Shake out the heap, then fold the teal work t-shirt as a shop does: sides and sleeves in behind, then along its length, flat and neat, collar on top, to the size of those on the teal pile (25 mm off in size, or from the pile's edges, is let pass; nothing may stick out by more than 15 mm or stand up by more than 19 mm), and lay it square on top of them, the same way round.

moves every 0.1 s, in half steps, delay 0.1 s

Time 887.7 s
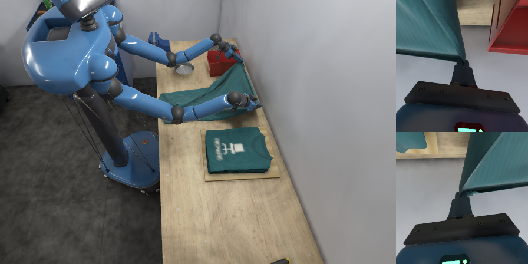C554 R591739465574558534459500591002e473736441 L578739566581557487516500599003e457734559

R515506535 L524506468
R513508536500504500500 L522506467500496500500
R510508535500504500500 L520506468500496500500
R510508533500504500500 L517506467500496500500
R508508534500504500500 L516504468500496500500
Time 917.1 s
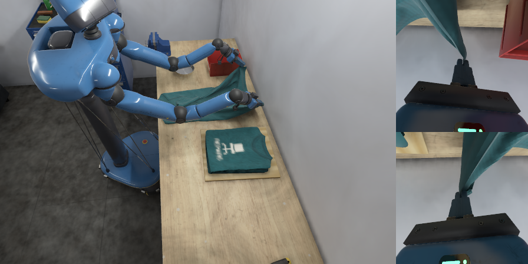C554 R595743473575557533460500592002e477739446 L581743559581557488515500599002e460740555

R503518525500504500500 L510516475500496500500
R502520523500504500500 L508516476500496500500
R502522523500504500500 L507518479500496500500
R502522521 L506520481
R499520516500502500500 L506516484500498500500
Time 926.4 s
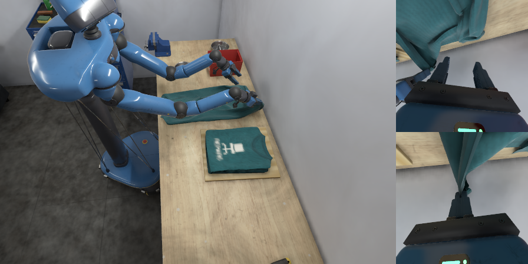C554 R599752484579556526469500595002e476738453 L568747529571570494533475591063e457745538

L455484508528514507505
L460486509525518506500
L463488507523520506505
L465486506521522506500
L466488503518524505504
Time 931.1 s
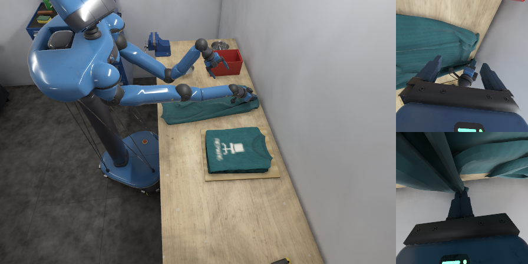C554 R600769510577556531463500593011e481719466 L540738533558581496580444522092e453751539

hold
hold
hold
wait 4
R492486497
R486474494500500500503
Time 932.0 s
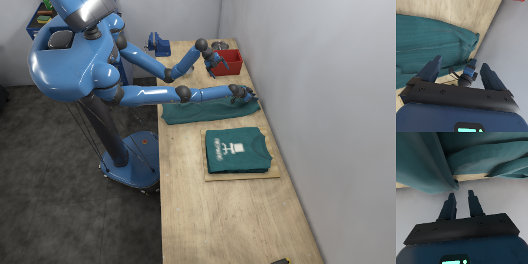C554 R600769510577556531463500593030e480721466 L540738533558581496580444522092e454751539

R473464486499498503500
R465448479496494506507
R457444476495490509500
R456448475494490510513
R456458473486488509500
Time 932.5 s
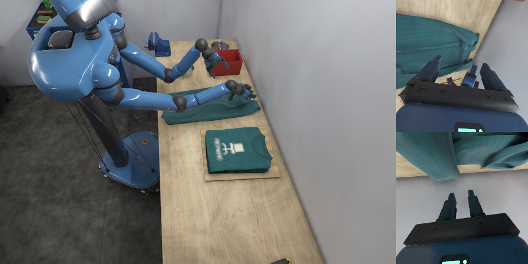C554 R592757506574560532460500591030e474737462 L540738533558581496580444522092e454751539

R455468471478486504520
R453476472473486500500
R451480473470486499506
R450482475470486499500
R450482475471486501507
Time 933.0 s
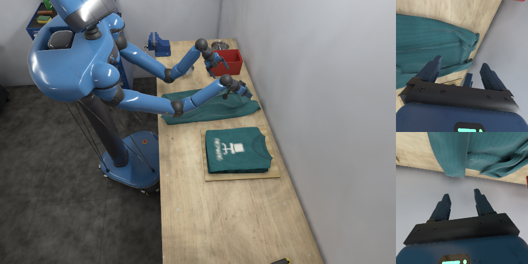C554 R579749498568568528449517584056e471744460 L540738533558581496580444522092e454751539

R452486474471486501500
R455486475471486501505
R458488478473484500500
R464488480475480499505
R465488484478478500500
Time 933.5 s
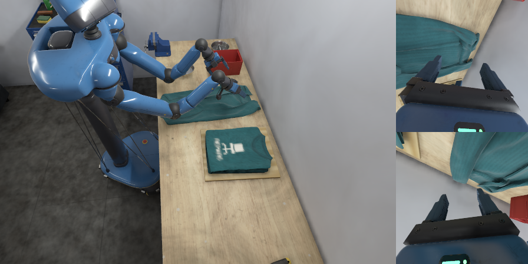C554 R566744492566573519438537569068e467749460 L540738533558581496580444522092e454751539

R465488484478476500504
R468488484479474499500
R469488486482474500505
R469490486482474500500
R471492485480476501505
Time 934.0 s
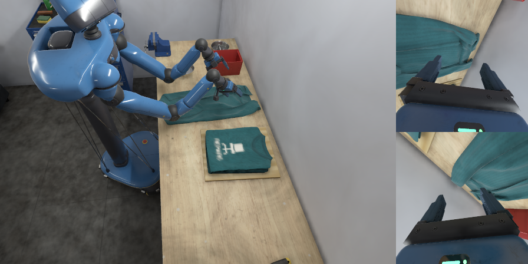C554 R557741487562576519426550544082e465752459 L540738533558581496580444522092e454751539

R472492487480476501500
R474490488482474500504
R475492490482474500500
R477494489482476500503
R482494491485480501500
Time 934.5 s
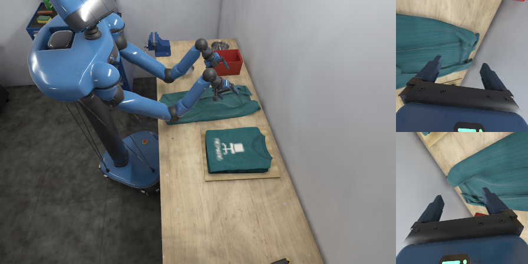C554 R549739484558579520418556515091e465753457 L540738533558581496580444522092e454751539

R488496495489484501500
R495498498493492499500
R497500499
hold
hold
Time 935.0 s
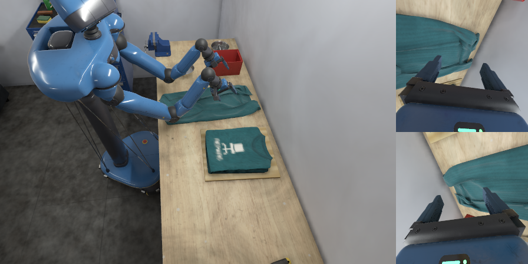C554 R546738482556581519418557500094e465753457 L540738533558581496580444522092e454751539

R500498500
R500492500e502492499 L500492500e500492500
R500480500e500478500 L500478500e500478500
R500464500e500464500 L498464501e500464500
R497452499e503456501 L497452499e503456501
R497446499e507452501 L497448499e506452499
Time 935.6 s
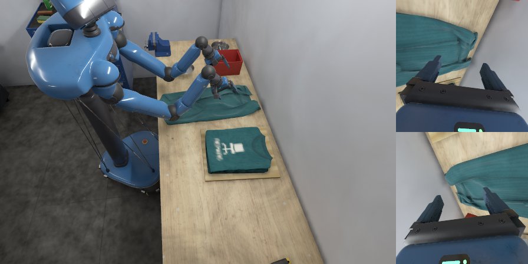C554 R547734482556581519418557501094e465748457 L540733533558581496580444522092e454746539

R500454500e504456500 L500454500e504456500
R500462500e500460500 L500462500e500460500
R500462500e499460498 L500462500e500460500
R500458500e502458499 L498458501e500458500
R498460501e500460500 L498460501e500460500
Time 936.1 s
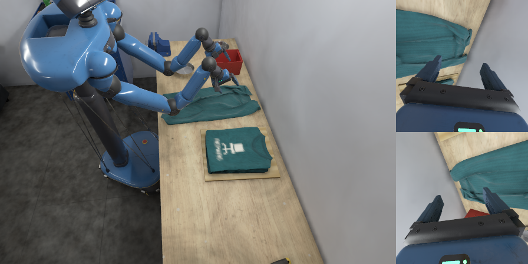C554 R547721482556581519418557501094e466736457 L540721533558581496580444522092e454734539

R497464499e499462498 L497464499e498462501
R499472498e494468496 L499474498e494468501
R500486500 L500486500
hold
hold
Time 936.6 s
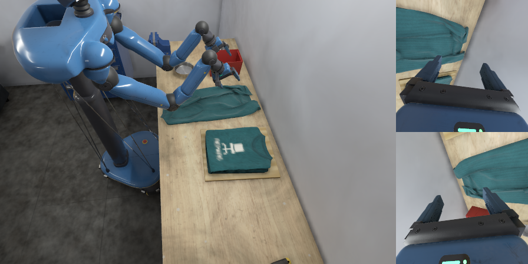C554 R546713482556581519418557501094e465727457 L540713533558581496580444522092e453725539

hold
hold
B499500500
B494500500
B483500500
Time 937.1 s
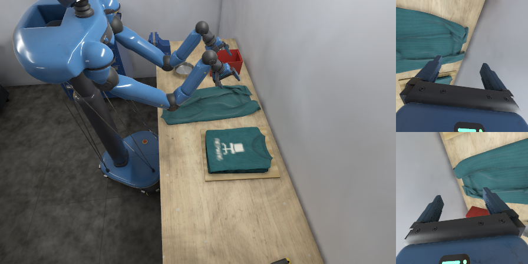C554 R546713482556581519418557501094e464728457 L540713533558581496580444522092e453726539

B470500500
B458500500
B449500500
B443500501
B440500501
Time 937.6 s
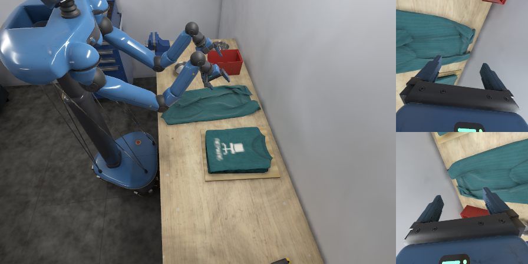C554 R529714480555581519417556501094e447727454 L522713531558581496580444522092e436726536

B439500500
B441500500
B446500500
B454500500
B463500500
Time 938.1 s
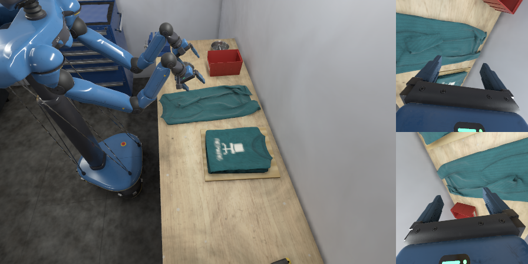C554 R496713475556581519418557501094e415728450 L489713526558581496580444523092e403726531

B475500500
B488500500
hold
hold
hold
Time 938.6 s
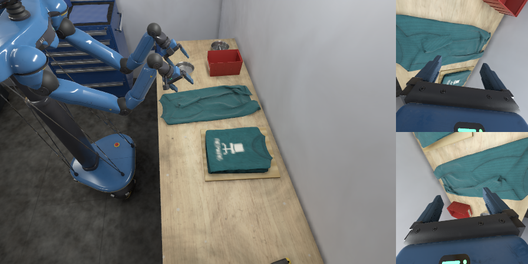C554 R484713473556581519418557501094e403728448 L477712524559581496579444523092e392726530

hold
hold
hold
hold
hold
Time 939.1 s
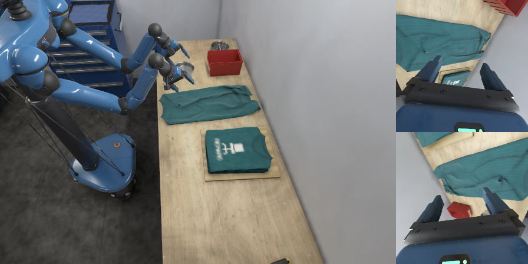C554 R484713473556581519418557501094e404728448 L478713524558581496580444523092e392726530

R500508500502506504500 L500508500496494502500
R494516496504512505492 L492516497495488503494
R487522495507520505500 L485524496491482504500
R484528494511524508487 L480530496489476505489
R482534495512526510500 L481532498488472508500
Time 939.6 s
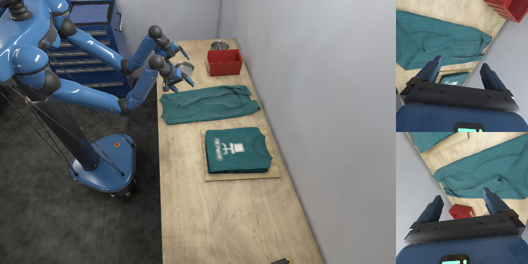C554 R484716473555582516416554510089e402729448 L477716524557582498578447532092e390728529

R484534494510528511495 L483534497486472509496
R487534495510528511500 L485534496487474506500
R487534495512526510495 L484534494487474506495
R484534494512526510500 L482534495488472508500
R484532494510528511495 L480532496488472508495
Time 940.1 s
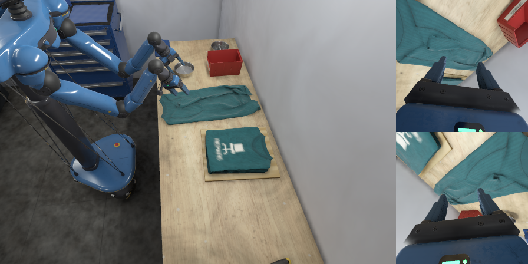C554 R480726471550586512418543537071e398734448 L472726523551586501570457557072e386732528

R484532494510528511500 L480532496487474506500
R484534494512526510495 L482534495487474506494
R484534494511526508500 L484534494487474506500
R485532496509526509495 L482534495486474507495
R485532496510526511500 L482532495486474509500
